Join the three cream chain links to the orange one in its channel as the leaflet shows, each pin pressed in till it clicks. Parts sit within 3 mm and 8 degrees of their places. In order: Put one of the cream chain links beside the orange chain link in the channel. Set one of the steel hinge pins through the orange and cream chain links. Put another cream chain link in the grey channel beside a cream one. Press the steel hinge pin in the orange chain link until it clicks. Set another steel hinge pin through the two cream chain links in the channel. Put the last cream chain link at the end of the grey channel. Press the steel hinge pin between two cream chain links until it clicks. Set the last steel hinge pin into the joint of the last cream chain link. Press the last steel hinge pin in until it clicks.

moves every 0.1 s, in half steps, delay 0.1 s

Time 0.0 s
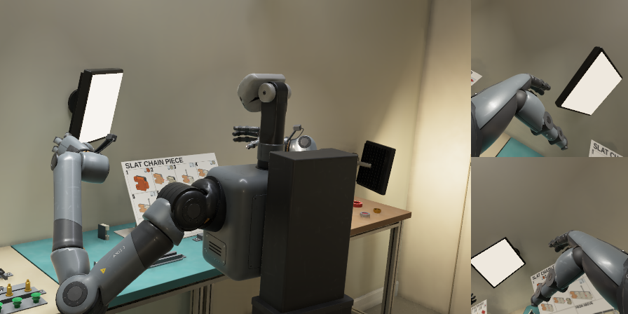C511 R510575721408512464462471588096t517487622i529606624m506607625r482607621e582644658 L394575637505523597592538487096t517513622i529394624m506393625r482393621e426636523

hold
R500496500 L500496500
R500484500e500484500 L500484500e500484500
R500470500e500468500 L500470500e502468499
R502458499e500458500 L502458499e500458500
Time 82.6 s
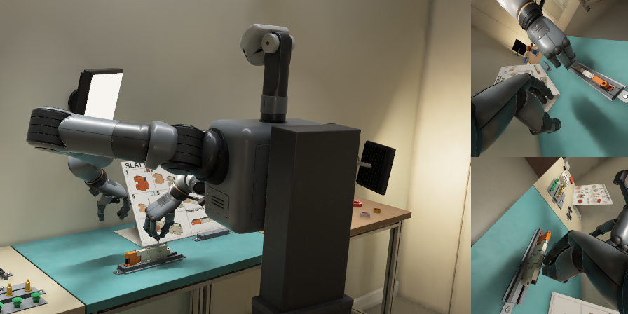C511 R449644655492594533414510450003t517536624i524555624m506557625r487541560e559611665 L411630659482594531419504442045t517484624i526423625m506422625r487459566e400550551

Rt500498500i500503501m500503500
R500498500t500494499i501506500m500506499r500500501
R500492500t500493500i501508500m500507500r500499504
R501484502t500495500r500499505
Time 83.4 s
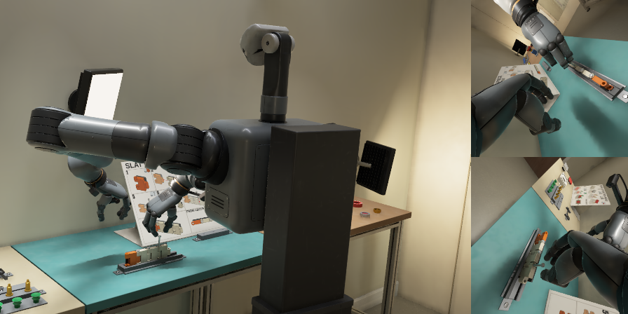C511 R450638657492594533414510450019t517529624i525565625m506565624r487540566e559609667 L411630659482593531419504442045t517484624i526423625m506422625r487459566e400550551

R510500513
hold
hold
hold
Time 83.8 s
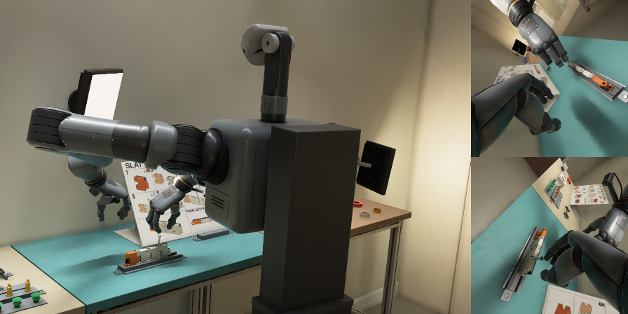C511 R451638659492594533414510450020t517529624i525565625m506565624r487540567e561609668 L411630659482594531419504442045t517484624i526423625m506422625r487459566e400550551

R502504499
R503510501
R503516501
R502516499
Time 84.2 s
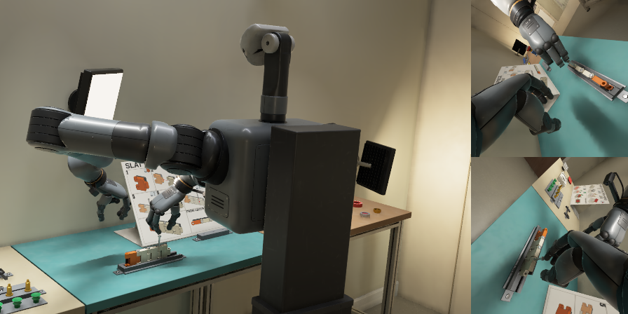C511 R451639659492594533414510450019t517529624i525565625m506565624r487540567e561609667 L411630659482594531419504442045t517484624i526423625m506422625r487459566e400550551

R500518500
R501520502
hold
R501510502i500502501
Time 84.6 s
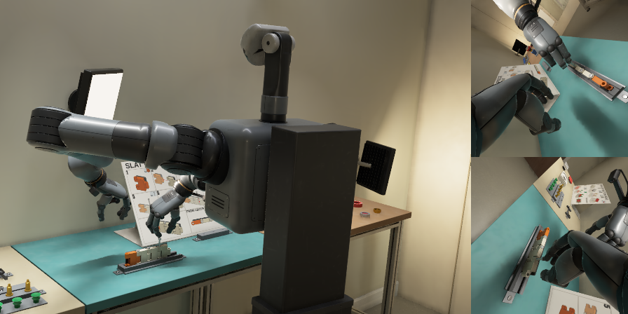C511 R451642659491594533414509450019t517529624i525563624m506565624r487540567e562610667 L411630659482593531419504442045t517484624i526423625m506422625r487459566e400550551

R503508501501500497500i500503501
R503508501
hold
R501510502i500504501
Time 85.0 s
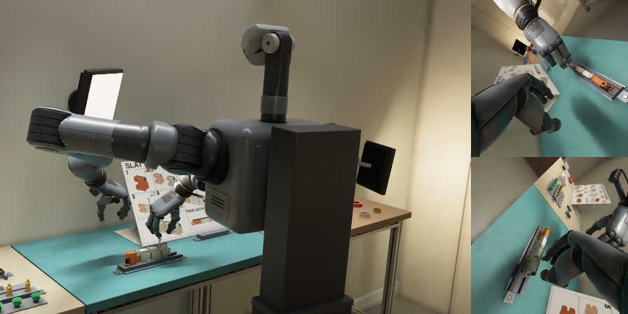C511 R451642659492594533414510450019t517529624i525563624m506565624r487540567e561610667 L411630659482593531419504442045t517484624i526423625m506422625r487459566e400550551

R499518503
R498528501
R500536500i500505501
R503540501i501507502
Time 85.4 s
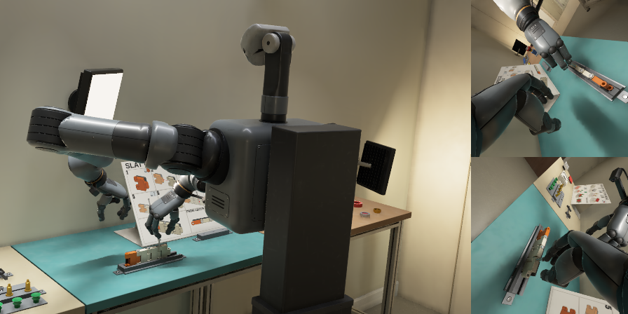C511 R451644659491594533414510450018t517529624i525562624m506565624r487540567e561611666 L411630659482593531419504442045t517484624i526423625m506422625r487459566e400550551

R504534502
R502528503i501508502
R503522501i501508502
hold
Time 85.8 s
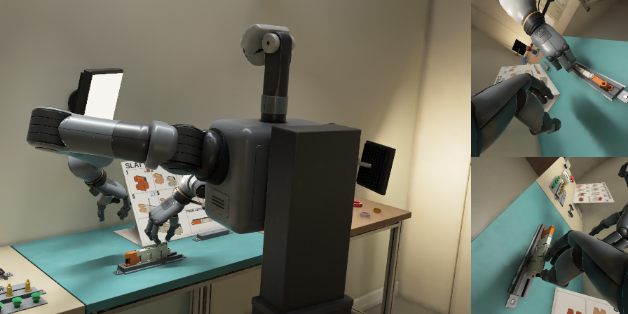C511 R450647659491594533414509450018t517529624i525562623m506565624r487540567e562611665 L411630659482593531419504442045t517484624i526423625m506422625r487459566e400550551

R504520502i501510503
Ri501511503
Ri501512503
R504518502
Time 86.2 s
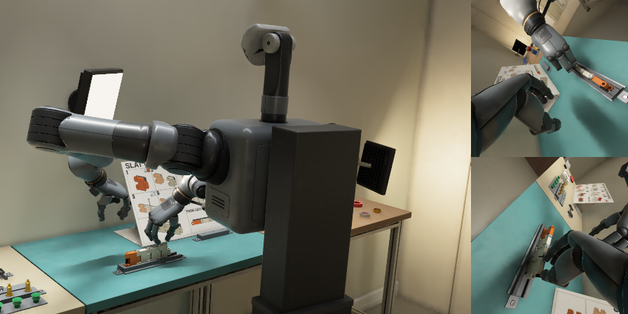C511 R450647659491594533414509450018t517529624i525562624m506565624r487540567e562612665 L411630659482593531419504442045t517484624i526423625m506422625r487459566e400550551

R504508502i501513503
R504494502i501514503
R501478502
R498466501500500500500t500498500i501510501m500502500
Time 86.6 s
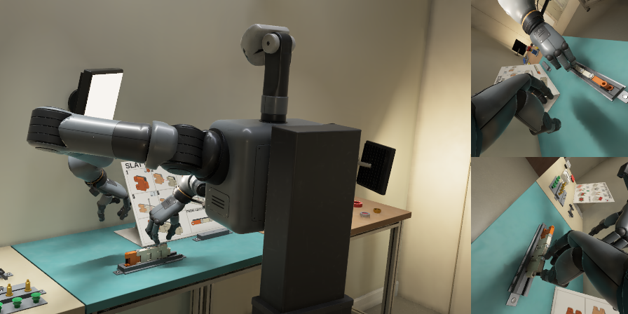C511 R451645659492594533414510450024t517529624i526574627m506565624r487540567e561611666 L411630659482594531419504442045t517484624i526423625m506422625r487459566e400550551

R503460501496500505500t500492499i500501498m500508500e504498502
R506458503493498511500t500488500i500503498m500512500
R514454508488496516500i500501498
R521452513484496521500
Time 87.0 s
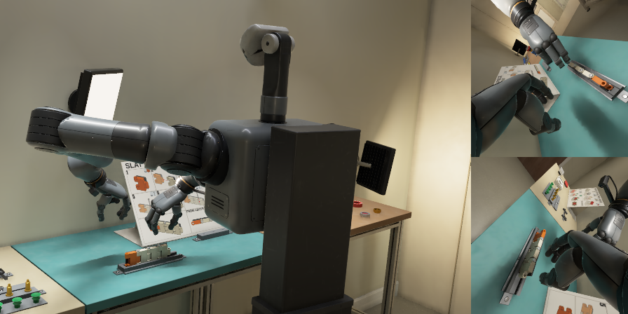C511 R452636660484595528414501449041t517519624i526577625m506575624r487540567e565610667 L411630659482593531419504442045t517484624i526423625m506422625r487459566e400550551

R531466522486496520500t500497500
R537480525488496516500
R535490521489496513500
R529494518493496511500
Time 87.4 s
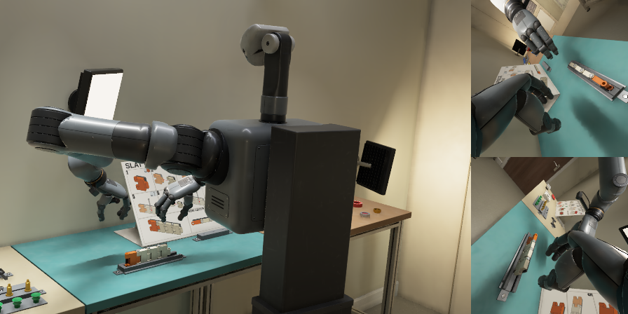C511 R460630664470594517417483447044t517516624i526578624m506577624r487540567e577610666 L411630659482593531419504442045t517484624i526423625m506422625r487459566e400550551

R515498510
R504500502498500501500
hold
hold
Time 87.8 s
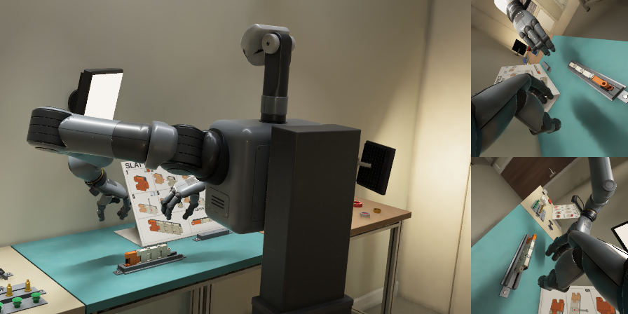C511 R460630665469594516418481446044t517516624i526578624m506577624r487540567e580609666 L411630659482594531419504442045t517484624i526423625m506422625r487459566e400550551

R491504492494512501500t500504500i500498500m500497500 L484500488501486497500
R479508484486524503500t500505500i500495500m500495500 L466500476503470494500e506482469
R472506475482532505500t500505500 L449500467505460493500
R463500468482540508500t500502500i500499500m500499500 L442500462507452492500
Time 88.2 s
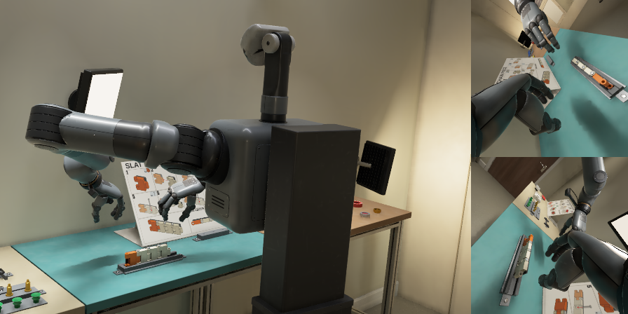C511 R457631662469594512411475462036t517520624i526574624m506573624r487540567e578614661 L404630655480594529432508427045t517484624i526423625m506422625r487459566e401547545

R460498465482546508500t500505499i500499500m500498500r500500498 L442502462507452492500
R458498462482548508500t500501500m500499500r500500501 L446500466508456493500
R458500462482550508500t500504500i500497500m500497500r500500499 L457500474508464493500
R456500463482550508500t500499500i500499500m500500501r500500501 L469500478506472494500
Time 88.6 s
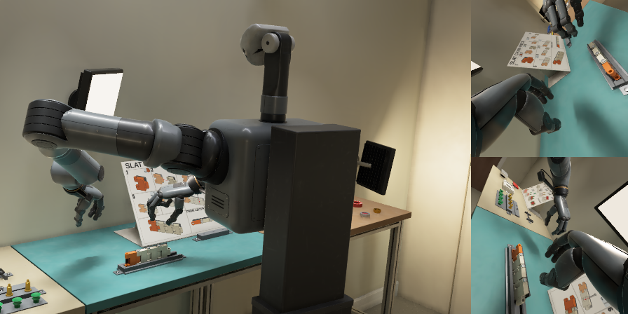C511 R447630654467594509406467499032t517523623i526573624m506572624r487540566e569626646 L392630647477594527460516410045t517484624i526423625m506422625r487459566e404545536

R457504465479550507500m500501500e449530430 L481500488
R457508465477548504500t500498500m500501500e453514458 L494500497502496499500
R459512468473546501500e452502477
R463518471470544501500e454496487 L501500502
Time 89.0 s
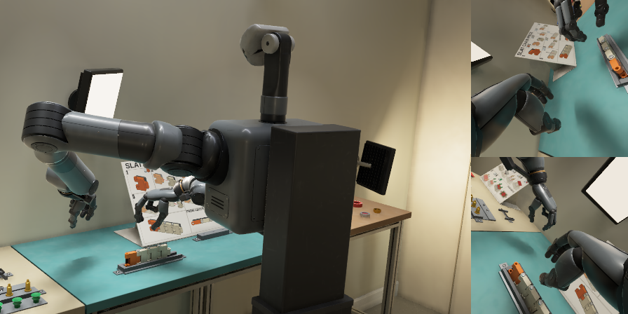C511 R438632647467594504413468539033t517522623i526572624m506572625r487540567e558629635 L390630646477594527466518408045t517484624i526423625m506422625r487459566e404546534

R467524475468540495500e455494498
R472526479466536492500e458488508
R479528487467530491500e466486517
R487528494469524490500e475484525 L500500500
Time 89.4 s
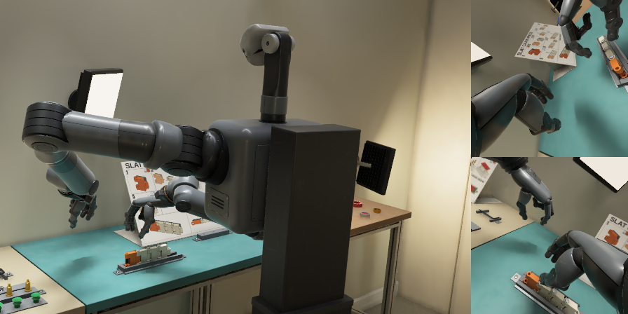C511 R432638642471595488427486567033t517522623i526572624m506572625r487540567e549627636 L390630646477593527466518408045t517484624i526423625m506422625r487459566e404546534

R495526498474518492500e484486528
R497524499483510494500e492488526
R498514501491504496500e497492515
Re499496507
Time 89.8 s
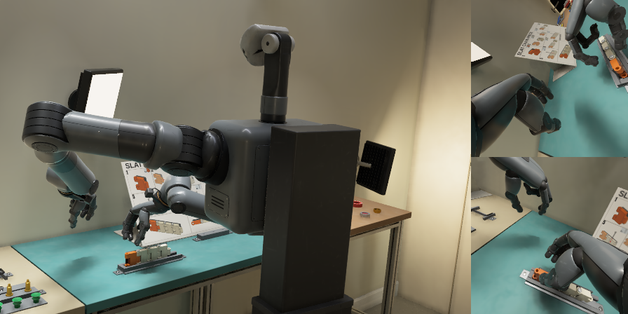C511 R431643641475594477433500575033t517522623i526572624m506572625r487540567e546625641 L390630646477593527466518408045t517484624i526423625m506422625r487459566e404546534

hold
hold
R500518500501500502500e507496512
R499538503e512492525
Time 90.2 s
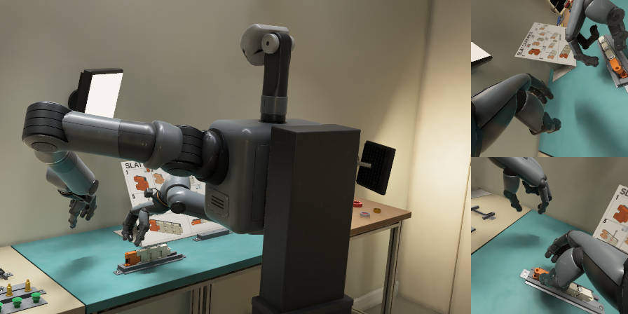C511 R431644641475594477433500575033t517522623i526572624m506572625r487540567e547624642 L390630646477593527466518408045t517484624i526423625m506422625r487459566e404546534

R499544503501500502500e512490530
R499540503e509490527
R501534502e508494514
R500528500e506500503
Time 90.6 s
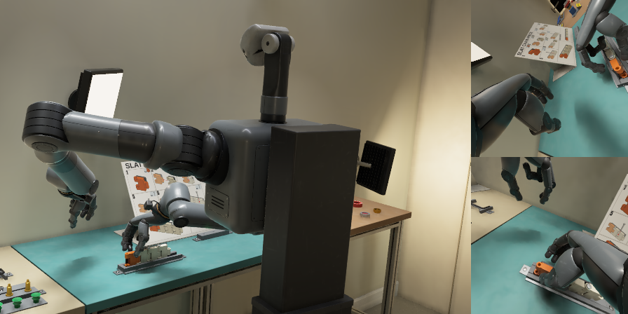C511 R430654641474594478433499575033t517522623i526572624m506572625r487540567e549622647 L390630646477593527466518408045t517484624i526423625m506422625r487459566e404546534

R502522499
R502514499
R506508494
R510502490
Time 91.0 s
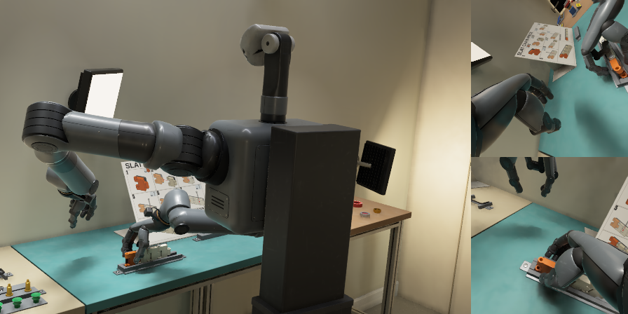C511 R431656641474594478433499575033t517522623i526572624m506572625r487540566e550623647 L390630646477593527466518408045t517484624i526423625m506422625r487459566e404546534

R511502487
R507504489
R507504492
hold
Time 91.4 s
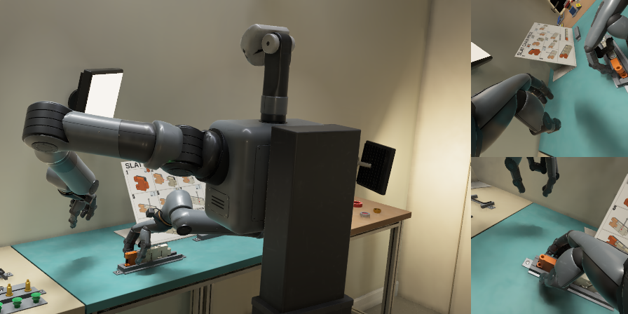C511 R432656639474594478433499574033t517522623i526572624m506572625r487540567e551623646 L390630646477593527466518408045t517484624i526423625m506422625r487459566e404546534

hold
hold
R499506503
R496506505
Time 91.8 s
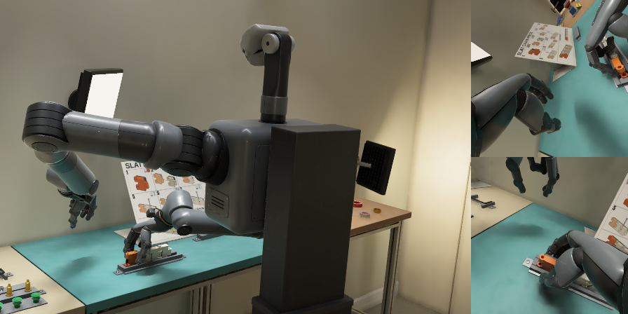C511 R432656639474594478433499574033t517522623i526572624m506572625r487540567e551623646 L390630646477593527466518408045t517484624i526423625m506422625r487459566e404546534

R492500509
R490490510
R493474508
R496460505e492488514
